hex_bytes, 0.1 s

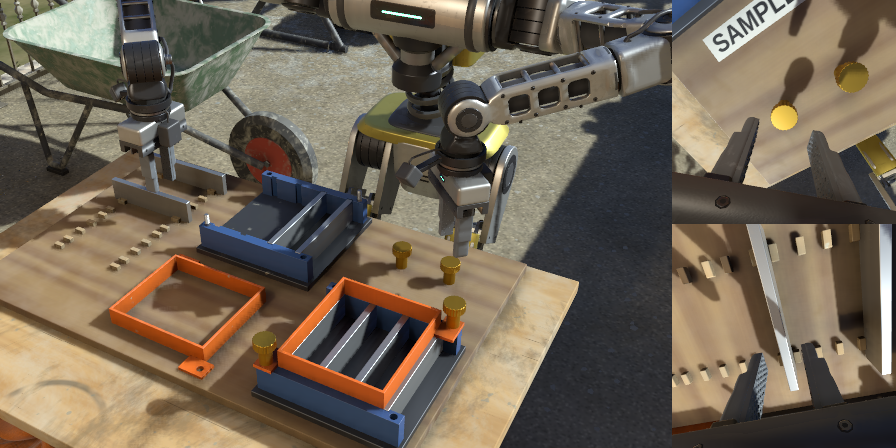R -303 695 1152, -1 100 0, 49 0 87, 33. L 162 684 957, 0 100 0, -26 0 97, 46. Base. Camera 781, -1 57 82, 100 1 0

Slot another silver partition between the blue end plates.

8127F78B7800800800B3A800800800800800800948800800800
